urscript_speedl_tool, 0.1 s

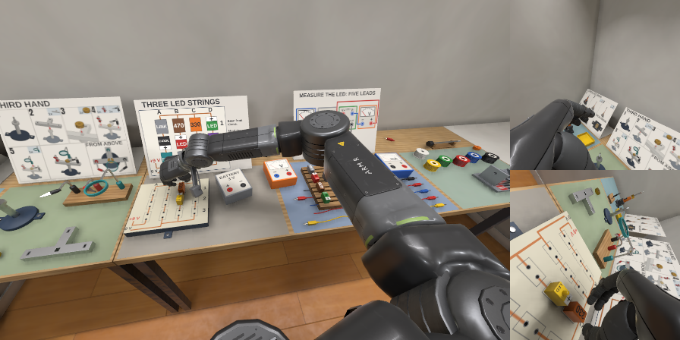R -249 480 444, -8 89 45, -99 -1 -16, 25, tips 13 27 124, 24 67 125, 7 66 126, -10 42 58, -22 41 52. L -508 119 128, -13 60 79, 93 35 -11, 96, tips 15 12 123, 21 -106 124, 4 -106 125, -13 -107 122, -28 -104 102. Base. Head -25 40. Camera 559, 2 69 73, 100 -3 0

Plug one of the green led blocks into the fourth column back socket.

speedl(in_tool([-0.008, -0.165, -0.072, 0.26, 0.00, 0.49]), a=5) # right
rq_move(186) # right
set_thumb([0.001, 0.011, 0.000]) # right
set_index([-0.007, -0.010, 0.000]) # right
set_middle([0.000, 0.000, 0.000]) # right
set_ring([0.000, -0.001, 0.010]) # right
set_little([0.008, -0.025, 0.015]) # right
speedl(in_tool([-0.001, 0.001, -0.004, 0.00, 0.00, 0.00]), a=5) # left
rq_move(0) # left
set_thumb([0.000, 0.000, 0.000]) # left
set_index([0.000, 0.000, 0.000]) # left
set_middle([0.000, 0.000, 0.000]) # left
set_ring([0.000, 0.000, 0.000]) # left
set_little([0.000, 0.000, 0.000]) # left
set_base([0.000, 0.000, 0.00])
set_head([0.00, 0.00])
